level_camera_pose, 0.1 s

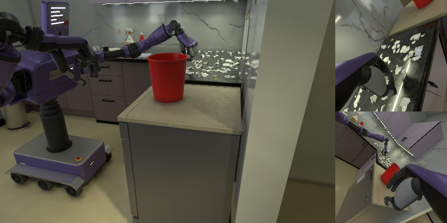R -369 271 980, 36 92 17, 56 -35 75, 36, tips 26 51 217, 41 113 219, 11 113 219, -17 70 115, -37 68 105. L 180 433 2018, 15 98 10, -63 2 78, 0, tips 29 -70 194, 33 -92 196, 11 -79 109, -17 -75 98, -39 -73 89. Camera 1347, -1 42 91, 100 2 0
R408568495536592517556465575036t500500500i500500500m500500500r500500500l500500500 L545608754515598510437502578000t500500500i500500500m500500500r500500500l500500500

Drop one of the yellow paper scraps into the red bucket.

R408567495536592517556465575036m500501500r500500499 Lt502491497i501508496r499500500l501500500
